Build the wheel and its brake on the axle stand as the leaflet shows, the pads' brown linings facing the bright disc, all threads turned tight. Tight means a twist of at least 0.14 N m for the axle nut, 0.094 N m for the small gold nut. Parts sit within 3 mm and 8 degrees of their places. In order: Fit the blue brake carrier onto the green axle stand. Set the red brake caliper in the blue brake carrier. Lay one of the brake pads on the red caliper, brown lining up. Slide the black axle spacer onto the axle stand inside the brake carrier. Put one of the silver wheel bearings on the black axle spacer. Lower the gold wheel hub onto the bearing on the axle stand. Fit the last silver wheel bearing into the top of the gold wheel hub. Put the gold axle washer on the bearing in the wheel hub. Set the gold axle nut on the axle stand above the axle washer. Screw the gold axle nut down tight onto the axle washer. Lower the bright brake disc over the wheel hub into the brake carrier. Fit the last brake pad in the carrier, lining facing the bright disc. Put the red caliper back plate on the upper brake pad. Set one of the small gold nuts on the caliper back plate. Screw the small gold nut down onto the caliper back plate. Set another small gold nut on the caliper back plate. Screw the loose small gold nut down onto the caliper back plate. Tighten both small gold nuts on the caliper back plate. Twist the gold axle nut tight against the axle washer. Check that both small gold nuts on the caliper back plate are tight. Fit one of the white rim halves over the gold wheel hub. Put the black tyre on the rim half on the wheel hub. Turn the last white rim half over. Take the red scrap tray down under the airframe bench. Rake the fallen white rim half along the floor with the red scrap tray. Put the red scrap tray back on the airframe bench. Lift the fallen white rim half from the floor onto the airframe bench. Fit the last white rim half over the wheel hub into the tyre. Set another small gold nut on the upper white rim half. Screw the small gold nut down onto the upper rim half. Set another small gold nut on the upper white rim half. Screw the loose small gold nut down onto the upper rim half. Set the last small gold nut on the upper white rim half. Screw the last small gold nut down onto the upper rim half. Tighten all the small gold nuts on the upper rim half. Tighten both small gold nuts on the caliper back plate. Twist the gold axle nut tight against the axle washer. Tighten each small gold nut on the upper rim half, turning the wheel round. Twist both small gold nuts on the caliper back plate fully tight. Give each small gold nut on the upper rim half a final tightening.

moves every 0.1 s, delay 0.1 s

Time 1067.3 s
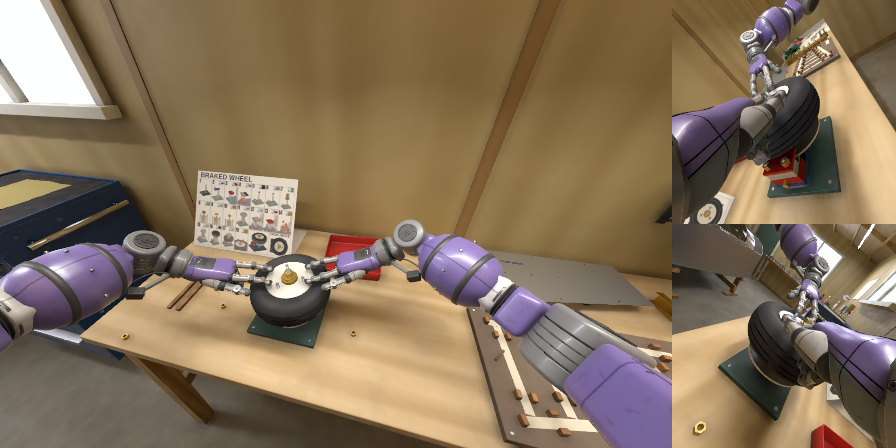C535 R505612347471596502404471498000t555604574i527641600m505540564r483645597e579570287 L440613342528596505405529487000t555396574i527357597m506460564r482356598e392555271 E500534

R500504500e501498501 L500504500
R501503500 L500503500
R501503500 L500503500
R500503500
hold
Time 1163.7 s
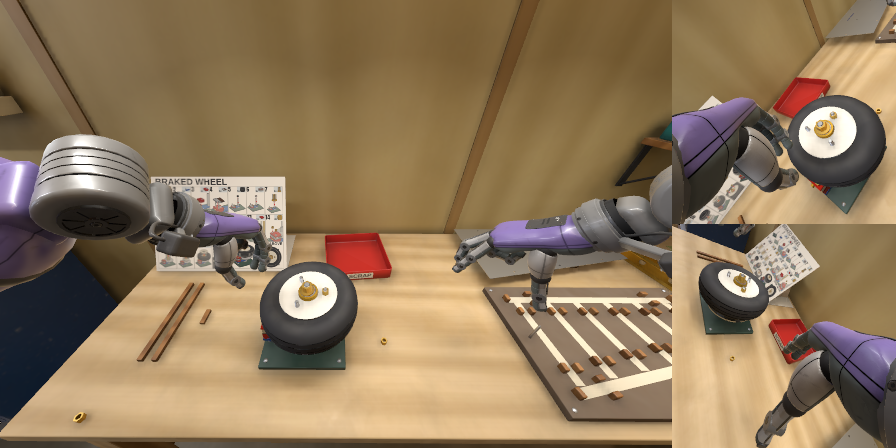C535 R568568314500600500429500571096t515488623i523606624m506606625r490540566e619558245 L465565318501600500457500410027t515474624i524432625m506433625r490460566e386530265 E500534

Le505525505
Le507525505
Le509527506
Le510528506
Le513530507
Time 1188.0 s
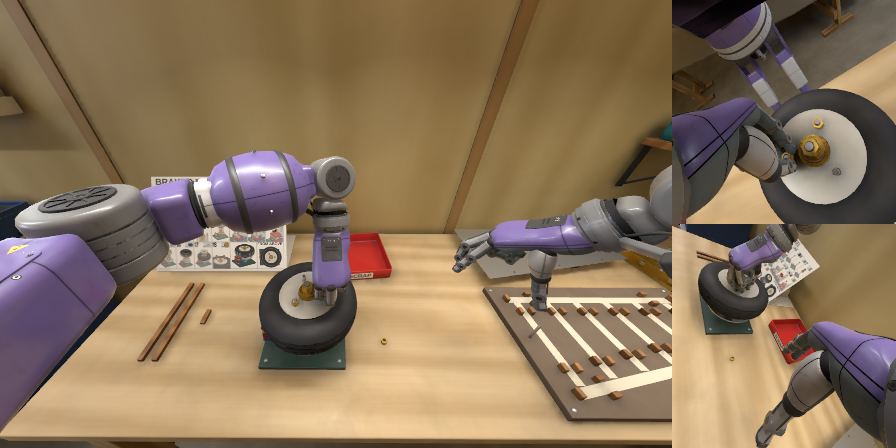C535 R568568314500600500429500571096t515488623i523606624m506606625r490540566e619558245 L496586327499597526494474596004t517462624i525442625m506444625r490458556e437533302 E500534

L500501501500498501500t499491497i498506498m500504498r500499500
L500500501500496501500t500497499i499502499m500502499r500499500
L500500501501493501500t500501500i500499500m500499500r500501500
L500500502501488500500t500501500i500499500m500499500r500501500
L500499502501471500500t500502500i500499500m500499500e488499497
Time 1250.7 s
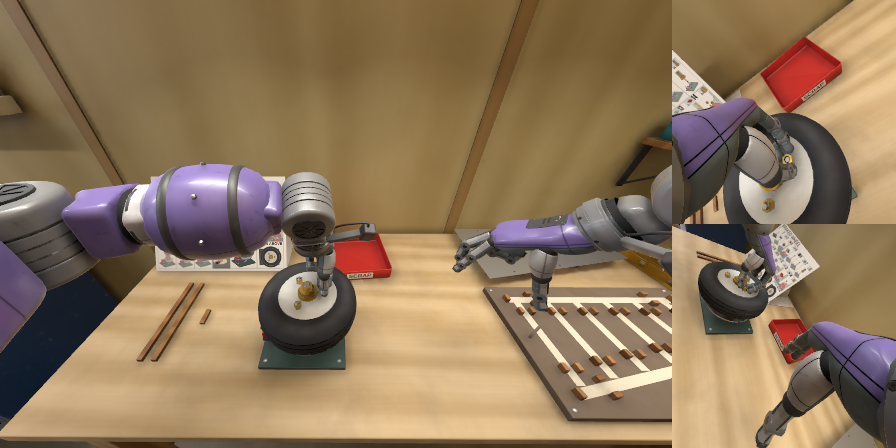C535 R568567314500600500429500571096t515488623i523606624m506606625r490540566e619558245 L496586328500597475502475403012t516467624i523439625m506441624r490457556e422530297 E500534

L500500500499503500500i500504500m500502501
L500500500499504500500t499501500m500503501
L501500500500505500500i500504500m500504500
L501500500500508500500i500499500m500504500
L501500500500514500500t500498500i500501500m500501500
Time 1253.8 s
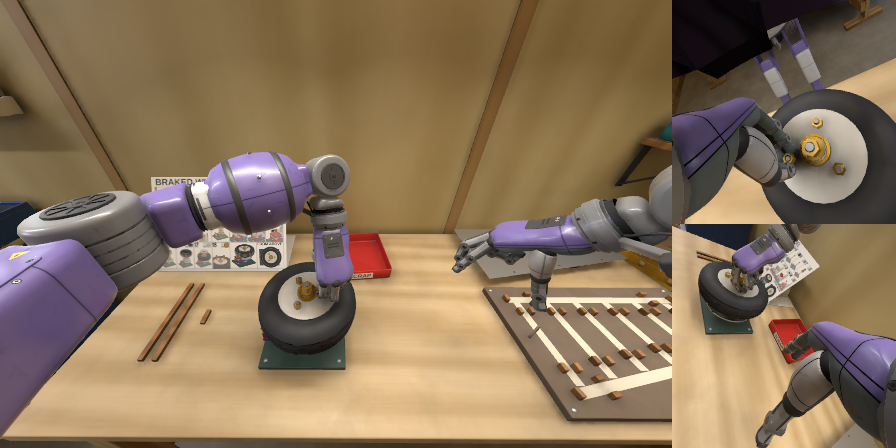C535 R568568314500600500429500571096t515488623i523606624m506606625r490540566e619558245 L496586328494597525476474594009t514466624i524440626m506445625r490458556e436535301 E500534

L500499502501454500500t500503499m500498499e479500495
L500498502500445500500t500501500
L500498502500441500500t500499500m500499499
L500498502501441500500e473495490
L500499502501442500500
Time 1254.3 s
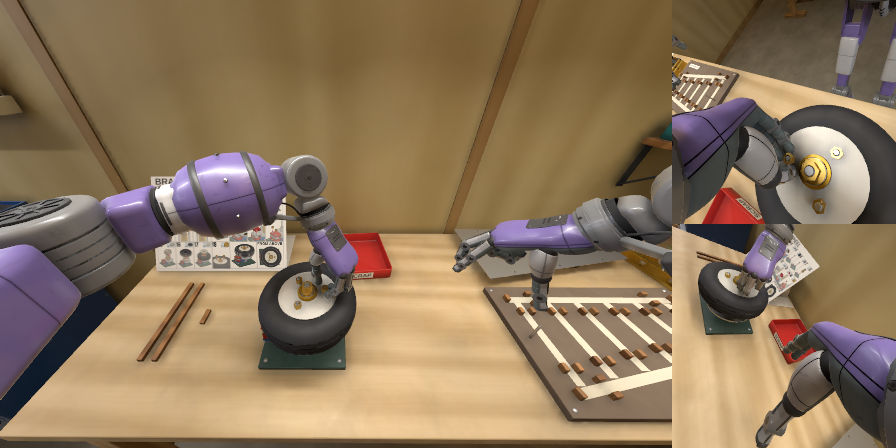C535 R568568314500600500429500571096t515488623i523606624m506606625r490540566e619558245 L496585328476596511414474544013t514467624i524438626m506441624r490458556e427535299 E500534

L500499502501442499500m500501501
L500500502500443499500m500501500e484491493
L499500502500443499500
L499501501500443500500m500501500
L499502501500443500500t501501500m500497500r500501504
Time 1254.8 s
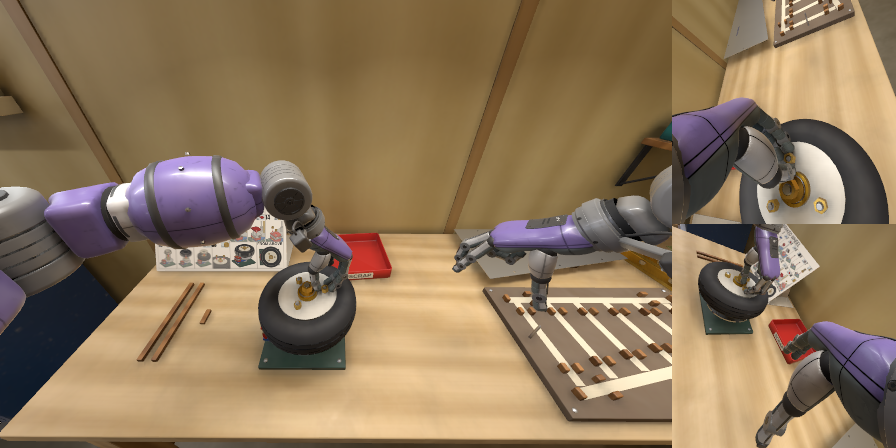C535 R568568314500600500429500571096t515488623i523606624m506606625r490540566e619558245 L496585328478596486419474448012t514467624i524438626m506442624r490458556e418531295 E500534

L499502501501443500500m500496501r500501505
L499502501501443500500r500501505e510495505
L499502501501447499500t500501501r500501504
L499501500500465500500
L500501500500486500500i500498500
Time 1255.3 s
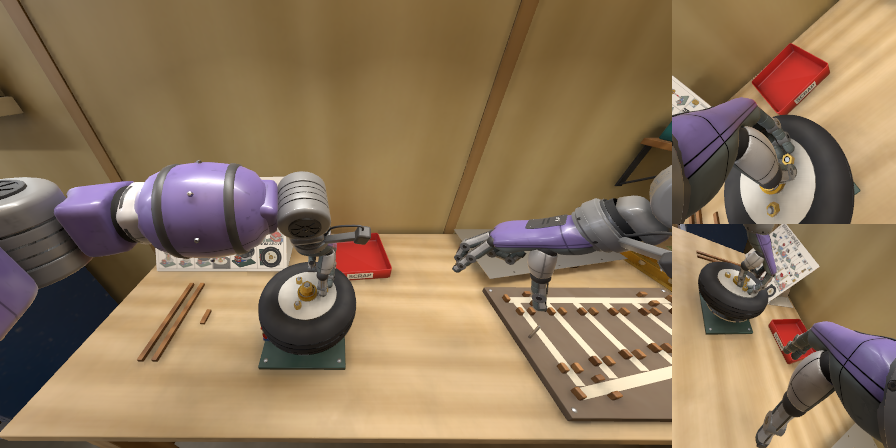C535 R568568314500600500429500571096t515488623i523606624m506606625r490540566e619558245 L496586328499597475496475403015t515468624i524439626m506438625r490460562e421529297 E500534

hold
Li500498500
Lt500497500i500502500m500503500r500500503
L500501500500501500500t500494500i500504500m500505500
L500501500499503500500i500505500m500505500
L500500500499504500500t500500499i500505500m500505500
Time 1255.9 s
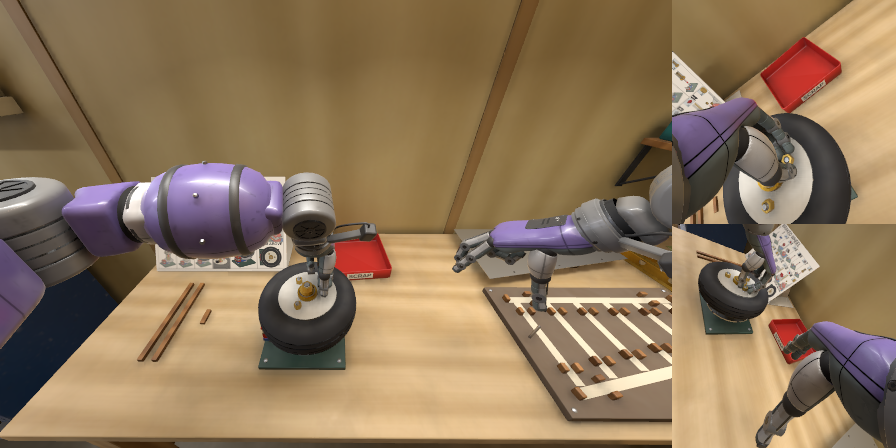C535 R568568314500600500429500571096t515488623i523606624m506606625r490540566e619558245 L496586328500597475501475403011t515466625i524440625m506441625r490460565e422529297 E500534

L500500500500505500500t500500499i500499500m500505500
L500501500500508500500t501492498i499502499m500502499
L501501499500514500500t501486496i499504498m499503497r500500497
L501500499500530500500i499505498e491499496
L501500499500546500500t501488497r500500497
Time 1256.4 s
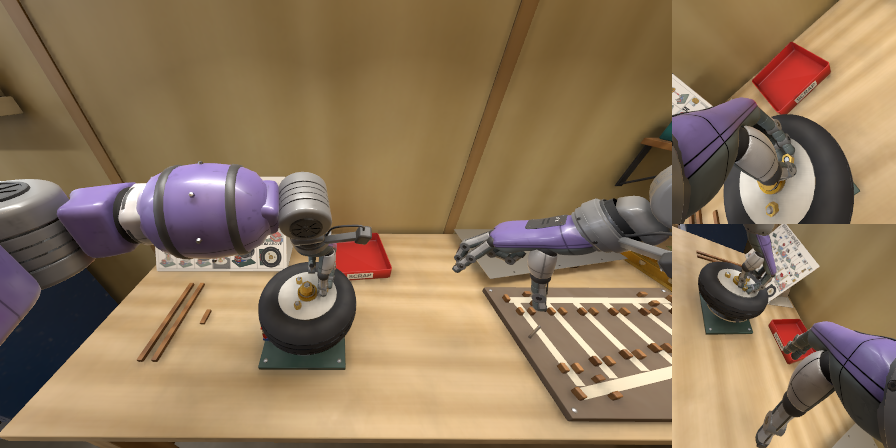C535 R568568314500600500429500571096t515488623i523606624m506606625r490540566e619558245 L496586328496597475487474404007t515465624i524442625m506444625r490460565e421530297 E500534

L501500500499555500500r500500497
L501500500499556500500t501489496i499506498m500505498
L501500500500555500500t500487496r500500497e500504500
L501500499500556499500t500486495i498507498m500506498r500499497
L501500499499555499500
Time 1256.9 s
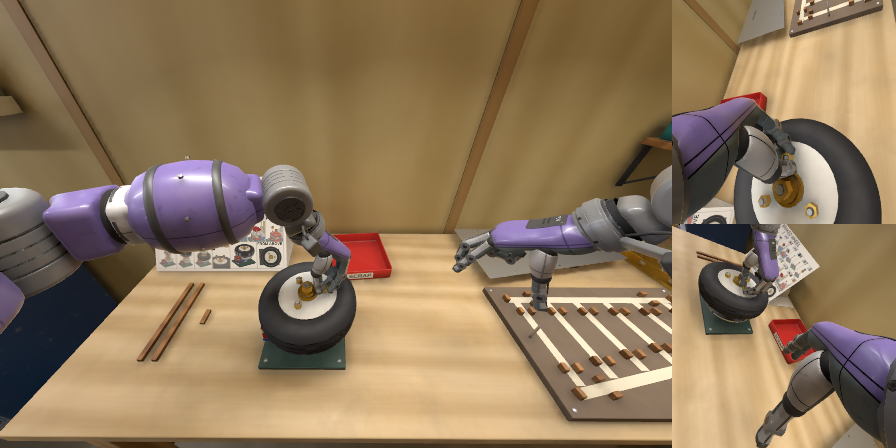C535 R568568314500600500429500571096t515488623i523606624m506606625r490540566e619558245 L496586328476596487416473452005t516463624i524442625m506444625r490460560e418531295 E500534

L501500498499556500500m500506497r500499498
L500500498500556500500i499508497r500499498e519504508
L500501498500557500500t496489496
L499501499500556500500
L499501499500556500500r500499499e526501509
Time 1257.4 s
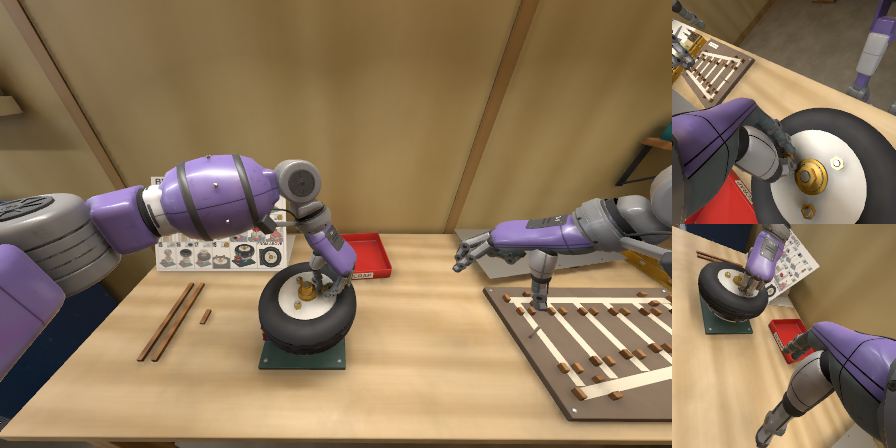C535 R568568314500600500429500571096t515488623i523606624m506606625r490540566e619558245 L496586328477597512414474545004t518462624i524442625m505444625r490458557e425534298 E500534

L499500499500556500500
L499500499500552501500
L499500500500535501500
hold
hold
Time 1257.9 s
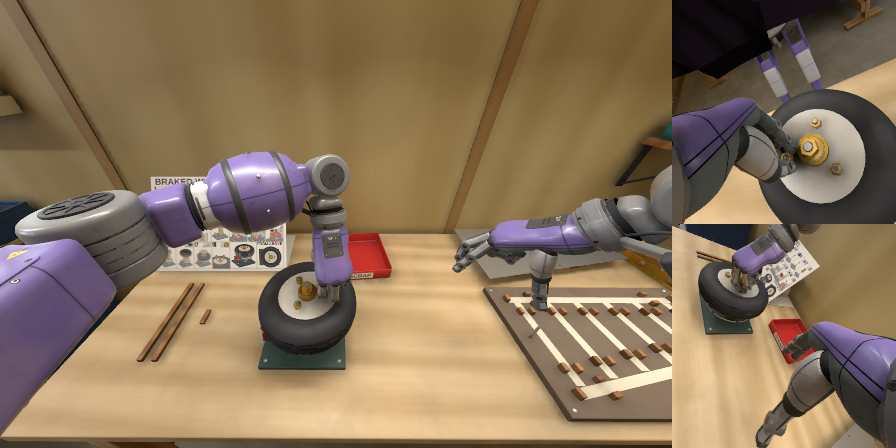C535 R568568314500600500429500571096t515488623i523606624m506606625r490540566e619558245 L496586328494597525480474595004t516462624i524443625m505444625r490457556e437535301 E500534

hold
L500500500500499500500t499493498i499503499m500503499
L500500500500497500500t501500500i500501500m500501500
L500500500500493500500t500501500i500499500m500499500
L500500500501487500500t500501500i500498500m500498500e494497499
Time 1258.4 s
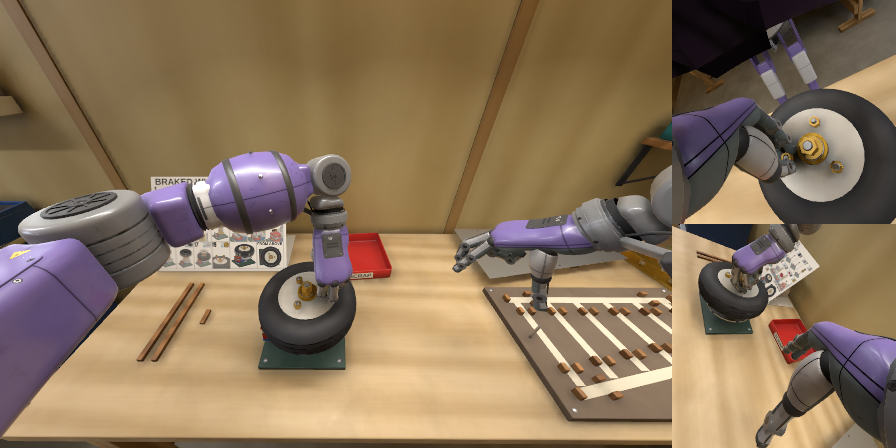C535 R568568314500600500429500571096t515488623i523606624m506606625r490540566e619558245 L496586328494597525480474595005t516463624i525442625m505444625r490457556e437535301 E500534

L501499501501471500500t500502500i500498500m500498500
L501498501500454500500t500502500i500497500m500497500
L501498501500446499500t500503499i500497499m500497499e475499493
L501498502500443499500
L501498502500444500500t500502500i499500500m500499500r500500501
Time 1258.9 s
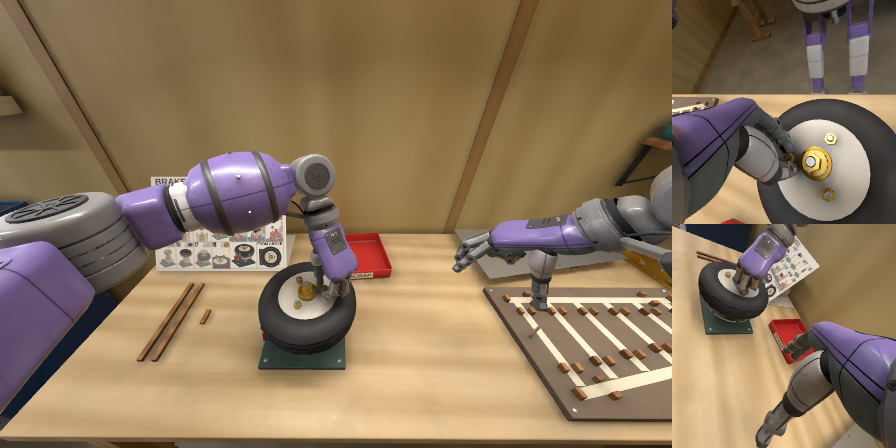C535 R568568314500600500429500571096t515488623i523606624m506606625r490540566e619558245 L496585328481596518430473566012t516466624i525438625m505440625r490457556e429534299 E500534

L500499501500443500500m500499501r500502505e476493490
L500500501500444500500t499501501i499500501m501499501r500501505
L500500502500443499500r500501505
L500501502500442499500r500501504
L499500501501442500500t500501500r500501504e494489497
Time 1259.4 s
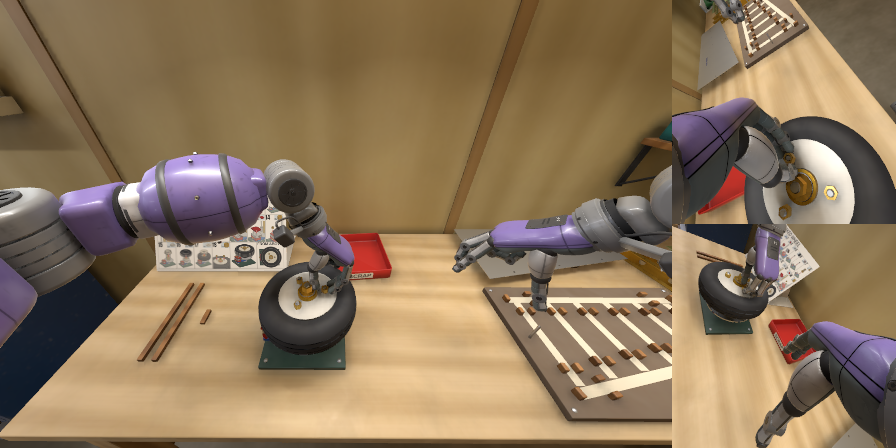C535 R568568314500600500429500571096t515488623i523606624m506606625r490540566e619558245 L496585328474596494407473476016t515468625i524437625m506438625r490459561e419531296 E500534

L499501501500443500500m500499500
L499501501500443499500r500500502
L499503501500443500500e512496506
L499502501501447500500
L499501500501465500500
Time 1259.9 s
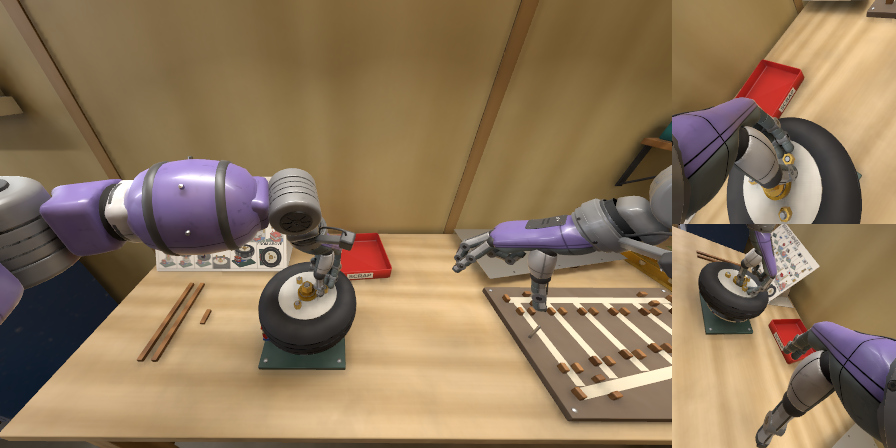C535 R568568314500600500429500571096t515488623i523606624m506606625r490540566e619558245 L496586328492596475471474408017t515469625i524437625m506437625r490460565e420528296 E500534

L499501500500486500500
L500501500
hold
L500501500500501500500t500497500i500502500m500503500
L500501500500502500500t500494500i500504500m500505500
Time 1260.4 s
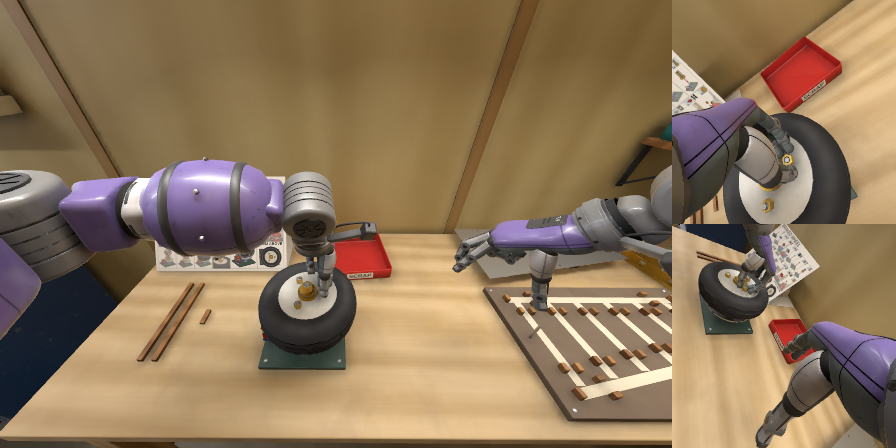C535 R568568314500600500429500571096t515488623i523606624m506606625r490540566e619558245 L496586328500597474502474403017t515469625i523438625m506437625r490460566e423528297 E500534

L500501499500503500500i500505500m500505500
L500500499500504500500t500499500i500505500m500505500
L500500500500505500500t500498499i500501500m500501500
L501501500499508500500t500492498i500502499m500502499
L501501500499514500500t501486496i499504498m500504497r500500497
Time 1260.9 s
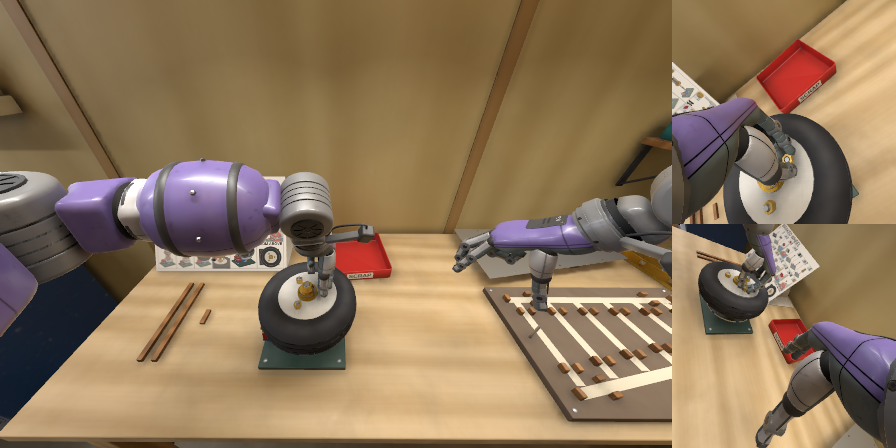C535 R568568314500600500429500571096t515488623i523606624m506606625r490540566e619558245 L496586328498597475495475403009t515466625i524443626m506442626r490460566e422528297 E500534

L501500500500530500500t501484495i499506498m499506497e492499496
L501500500500546500500r500500497
L501500500500554500500i499506498m500507497r500500497
L501500499500556500500
L501500499500556500500r500500497e500505500
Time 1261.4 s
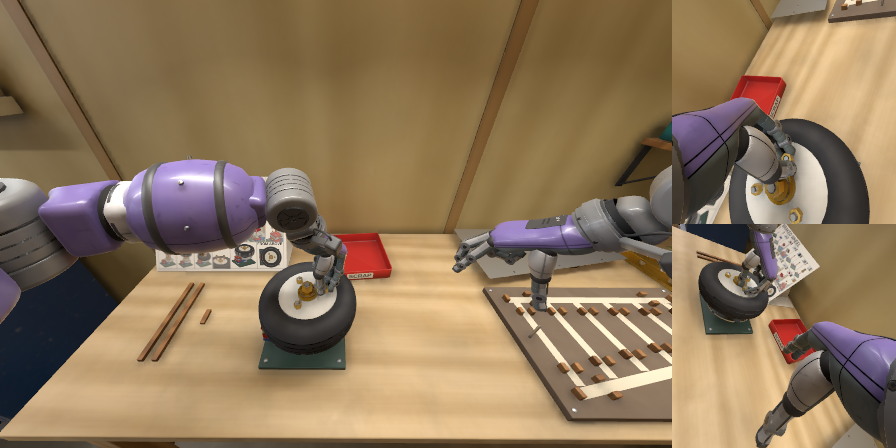C535 R568568314500600500429500571096t515488623i523606624m506606625r490540566e619558245 L496586328482596481435474429006t516464624i524443625m506443625r490459561e418529295 E500534

L501500499499556500500
L501500499499556500500t499486495r500499497
L500501499499556500500
L499501498500556500500e518506508
L499501499500556500500t496488496i498507497r500499499
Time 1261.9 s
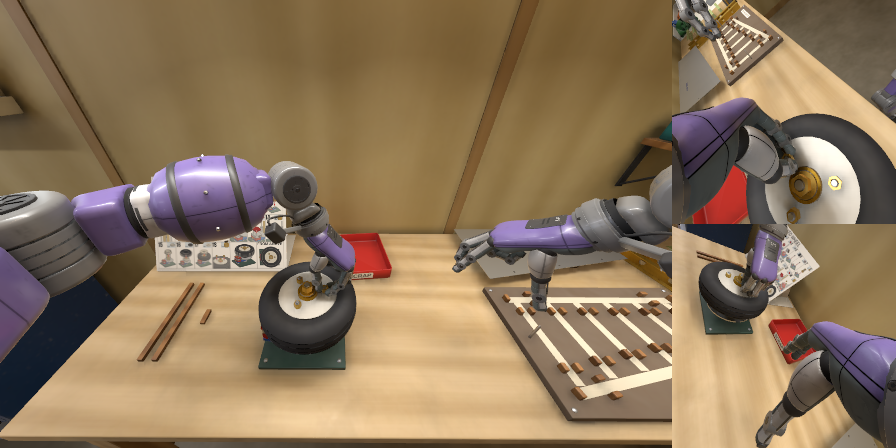C535 R568568314500600500429500571096t515488623i523606624m506606625r490540566e619558245 L496586328474596504405473517005t518463624i524443625m507443625r490458557e421533297 E500534

L499501499500557500500
L499501499500557500500e525501508
L498501499500556500500
L498500500500552501500
L499500500500534501500
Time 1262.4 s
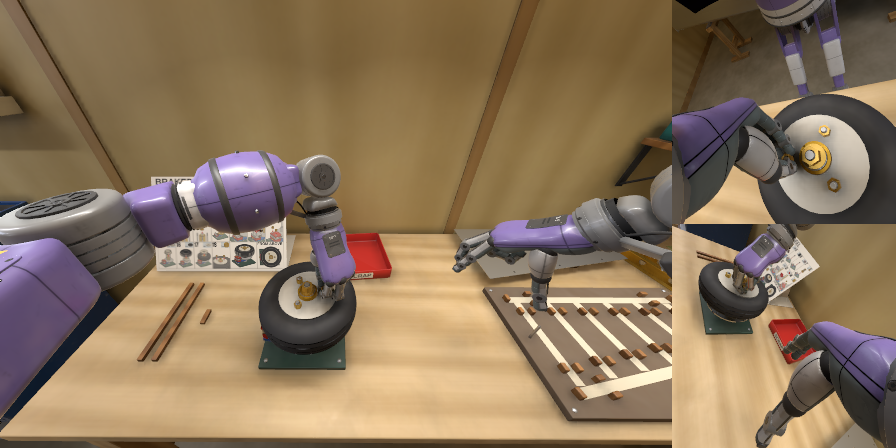C535 R568568314500600500429500571096t515488623i523606624m506606625r490540566e619558245 L496586328491597524463474589006t517464624i524443625m507442625r490458557e433534301 E500534

L500500501500513501500
hold
hold
L500500501501499501500t498490497i499504499m499505498r500499499
L500500501501497501500t499497499i500501499m500502499r500500499
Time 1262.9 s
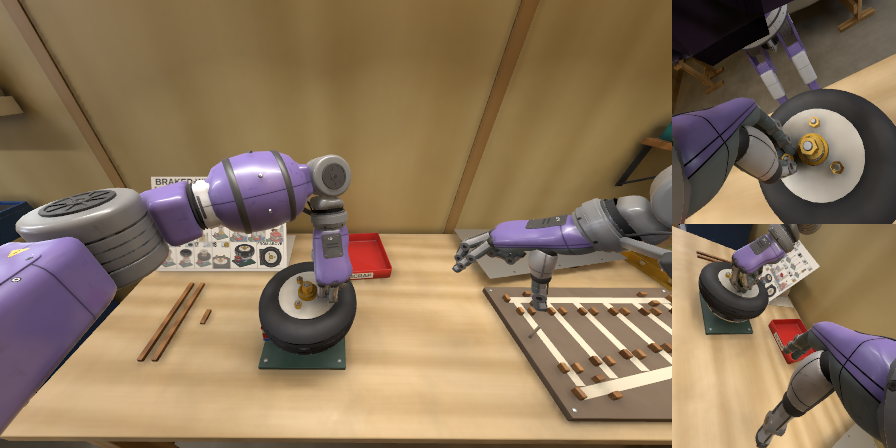C535 R568568314500600500429500571096t515488623i523606624m506606625r490540566e619558245 L496586328495597525482474595006t517463624i524443625m507442625r490458556e437534302 E500534

L500500501500493500500t500501500i500499500m500499500r500501500
L500500500500488500500t500502500r500501501e495498499
L501500501500471500500t500502500i500499500m500499500r500500501
L501498501500454500500t500503500i500498500m500498500e480498495
L501498501500446499500t500503500i500497500m500497500
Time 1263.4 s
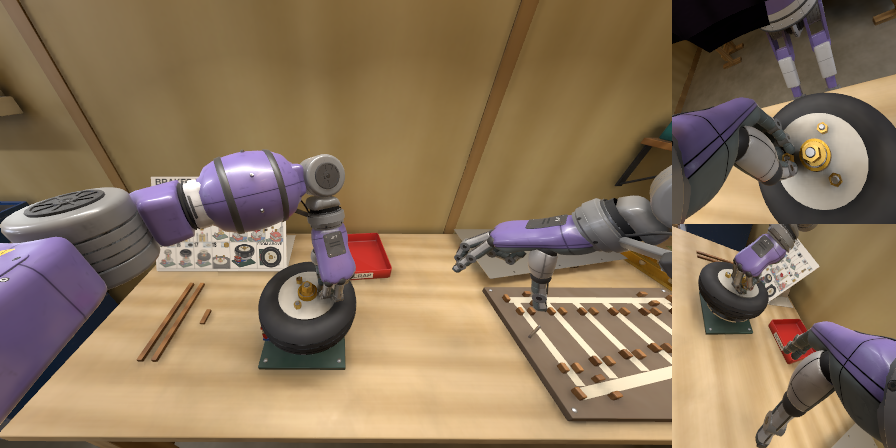C535 R568568314500600500429500571096t515488623i523606624m506606625r490540566e619558245 L496586328487596523453474584011t517466624i524441625m506440625r490458557e434534301 E500534

L501498502501444499500
L501499502500443500500m500499500e475495491
L501499501500444500500r500501502
L500499501500443499500t499501500r500501505
L499500501500442499500r500501505e484490492
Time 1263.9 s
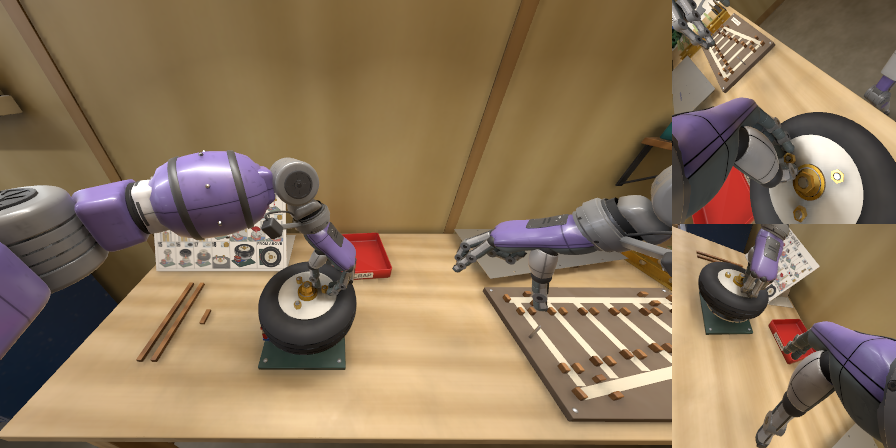C535 R568568314500600500429500571096t515488623i523606624m506606625r490540566e619558245 L496585328473596502404473505016t516468624i524438625m506437625r490458558e422532297 E500534

L499500502500443499500t499501500r500501505
L500500502500443500500i500499500r500501504
L500503501500443500500
L499502501501443500500r500500502e506492503
L498502501501444499500
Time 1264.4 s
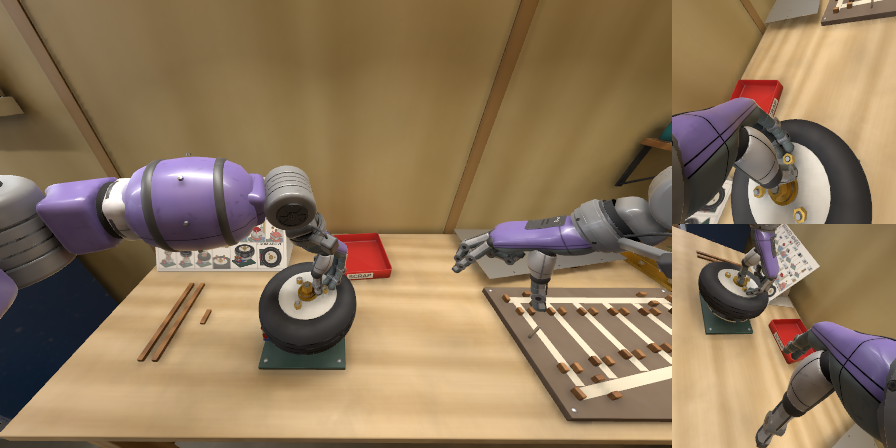C535 R568568314500600500429500571096t515488623i523606624m506606625r490540566e619558245 L496586328485596479446474420017t516469624i524437625m506437625r490460565e418528295 E500534

L498502501500447499500
L500501500500465500500
L500501500
L500501500500498500500
Li500499501
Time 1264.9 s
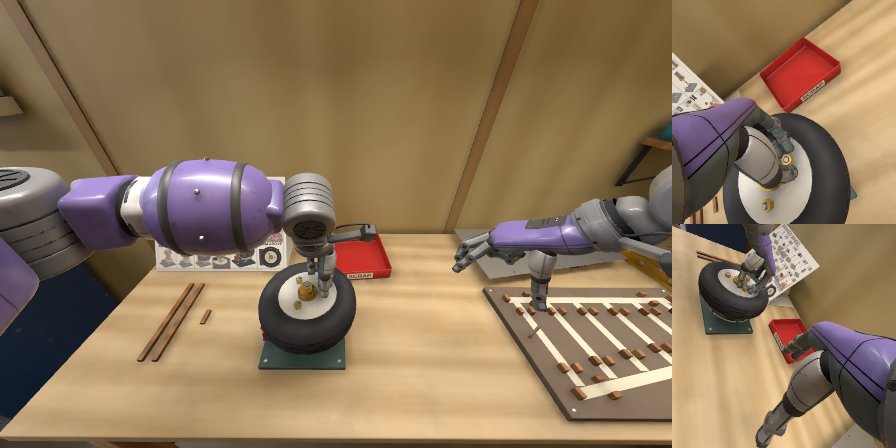C535 R568568314500600500429500571096t515488623i523606624m506606625r490540566e619558245 L496586328500597475501475403017t516469624i524438625m506437625r490460566e423527297 E500534

hold
Lt499498500i500501501m500503500
L500501500500501500500t499495500i500505500m500505500
L500501500500503500500i500505500m500505500e500496500
L500501499499504500500t500498500i500506500m500506500
L500500500499505500500t500501500i500501500m500506500
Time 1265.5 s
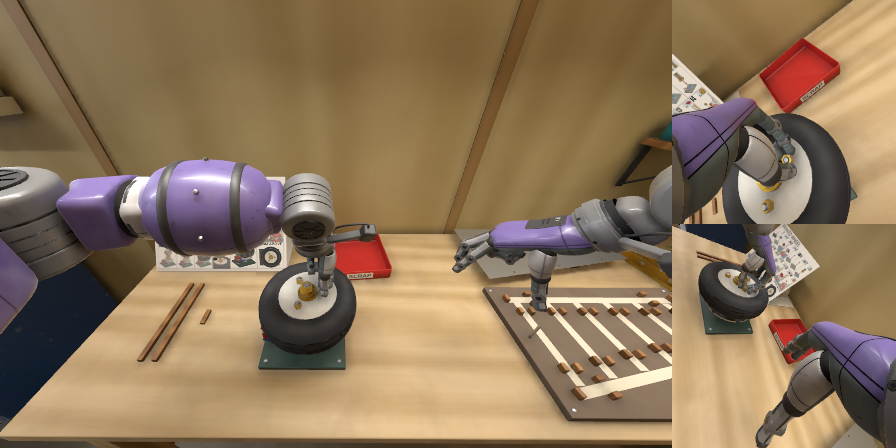C535 R568568314500600500429500571096t515488623i523606624m506606625r490540566e619558245 L496586328500597475499475403010t515466625i524443626m506441626r490460566e422526297 E500534

L500501500500508500500t501495499i499502499m500502499
L500501500500515500500t501489497i499504498m499502497r500500498
L501501499500531500500t501487496m499502497r500500497
L501500499500546500500t500487496i499505498m500504498r500500497
L501500499500554500500t500487496i498507498r500500497e490503495
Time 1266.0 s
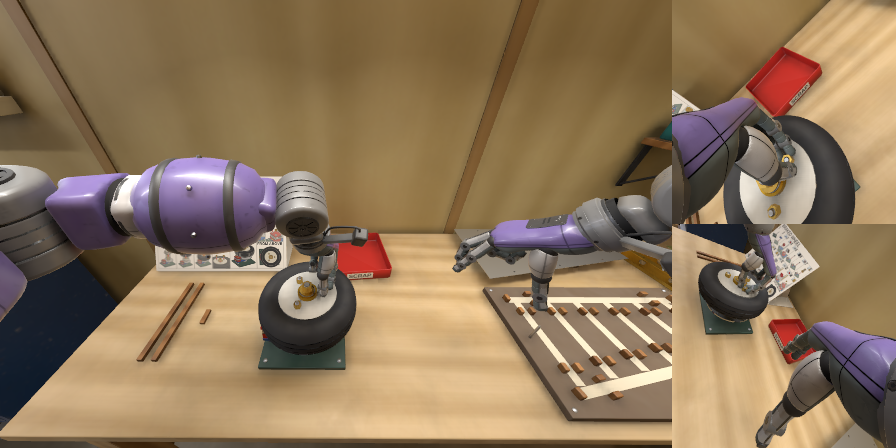C535 R568568314500600500429500571096t515488623i523606624m506606625r490540566e619558245 L496586328493597475475474407007t516466624i524443625m506444625r490460564e420526296 E500534

L501501500500556500500t500486495i498508497m500505498r500500497
L501501500500556500500r500500497
L500501499500555500500r500500497
L500501499499556500500r500499497
L500501499499557500500e515508507
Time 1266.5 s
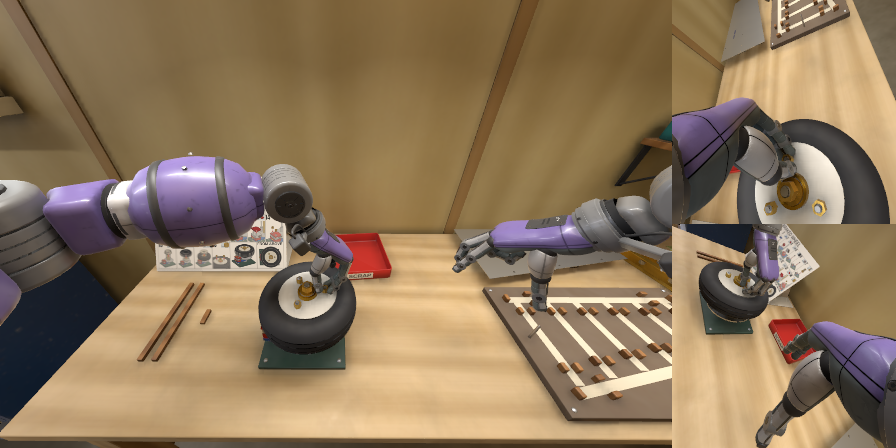C535 R568568314500600500429500571096t515488623i523606624m506606625r490540566e619558245 L496586328475597492409474468006t516464624i524443625m506444625r490460559e418530295 E500534

L499501499500556500500
L499501499500557500500t497490497m500506497r500499499
L499501499499556501500e525503509
L499501499499557501500
L499500499500555500500t497489496m500505498r500499499
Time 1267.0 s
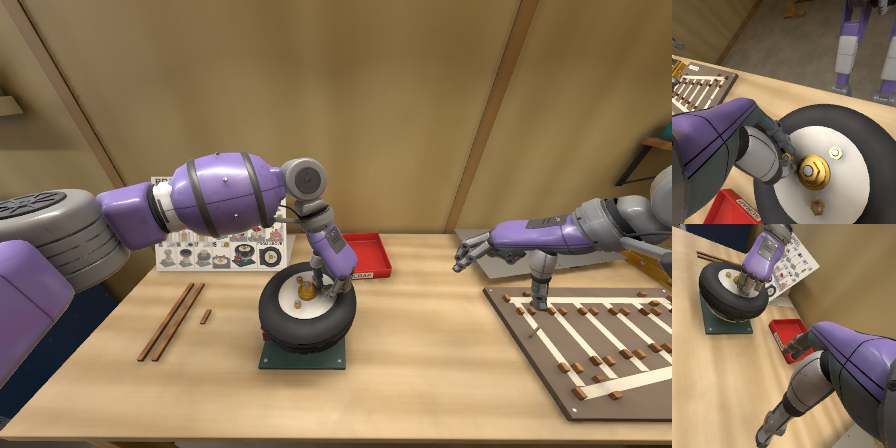C535 R568568314500600500429500571096t515488623i523606624m506606625r490540566e619558245 L496586328480597517425474561005t517463624i524443625m506444625r490458557e428533299 E500534

L498500499500553500500e523498506
L499500500500535501500
L500500501500514501500
hold
hold
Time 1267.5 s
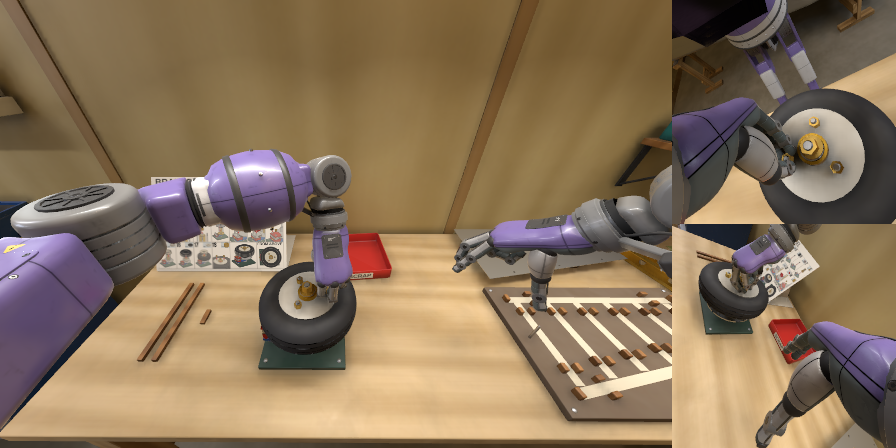C535 R568568314500600500429500571096t515488623i523606624m506606625r490540566e619558245 L496586328495597526482474595005t515463624i524443625m506444625r490457556e437533302 E500534

L500501500500498500500t499492498i499506498m500504498
L500501500500497500500t500497499i500502499m500502499
L500500500500494500500t500501500i500499500m500499500
L500500500500488500500t500501500i499498500m500498500
L501499501500471500500t500502500i499498500m500498500
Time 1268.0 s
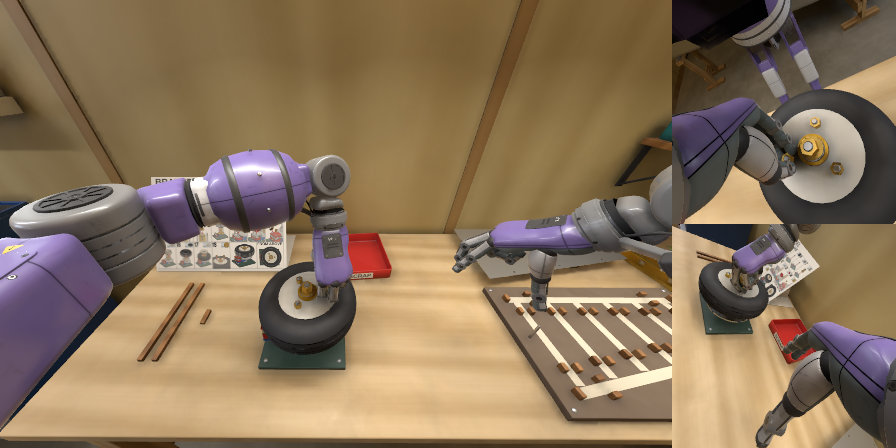C535 R568568314500600500429500571096t515488623i523606624m506606625r490540566e619558245 L496586328494597525478474594007t515464624i525442625m506443625r490457556e436533302 E500534

L501499501500454500500t500502500i500498500m500498500e481499495
L501498502500445500500t500503500i500498500m500497500
L501498502500443500500t500501500i500498500m500497500
L501499501500443500500e475494491
L501499501501444499500
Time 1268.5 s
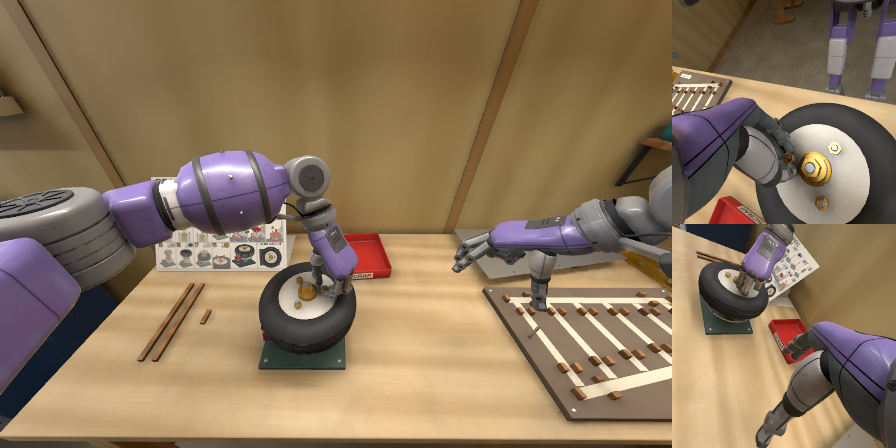C535 R568568314500600500429500571096t515488623i523606624m506606625r490540566e619558245 L496586328477596514418473551014t515467624i524439626m506438625r490457556e427533299 E500534

L500499502501443499500
L500500502500443499500t500501500i500499500r500502505e484489493
L499500502500443500500t500502500r500503506
L499501501500443500500r500502507
L499501501500442499500r500501505
